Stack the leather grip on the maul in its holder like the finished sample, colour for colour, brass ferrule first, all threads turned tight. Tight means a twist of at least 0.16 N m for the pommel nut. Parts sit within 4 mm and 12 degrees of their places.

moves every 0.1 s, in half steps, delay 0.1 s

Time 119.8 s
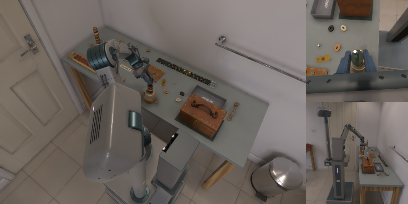C555 R505737449556578474458500409027e454636396

R500526500
hold
R500502500502500501516
R500500500
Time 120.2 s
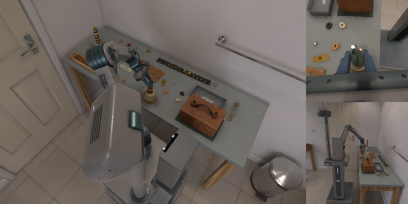C555 R505742449556579474458500409032e452639399

hold
hold
R498496501
R486480507
R474460514
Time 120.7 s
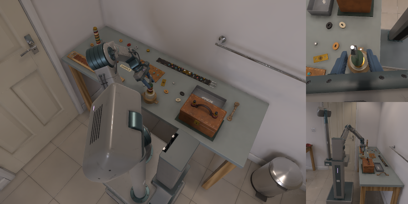C555 R504741449556579474458501409043e452639399

R470440519500502500500
R476426520498504499500
R498412522498508499500
R523410523500514500500
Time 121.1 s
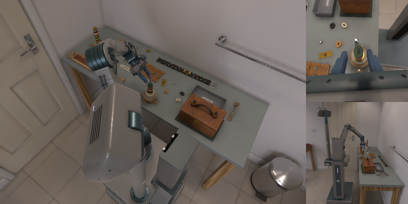C555 R499730453556579474457500410043e453636395

R552426529500522500500
R569458535500526500500
R567514535500526500500
R554564529500520500500
